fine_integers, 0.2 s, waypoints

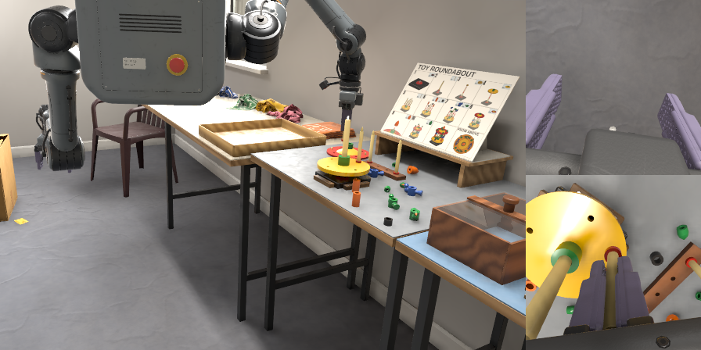R 316 -560 964, 0 0 -100, 94 -35 1, 11. L 479 454 754, 21 11 -97, 1 -99 -11, 94. Base. Camera -1173 -177 1300, 94 -7 -32, -6 -100 4
31564,-56021,96401,25779,17870,34,1111,47889,45398,75423,-30106,3,-3235,9400,0,0,0

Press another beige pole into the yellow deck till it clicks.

30405,-52474,93711,25780,17877,13,11,47899,45384,75434,-30116,4,-3243,9400,-3,-28,-3
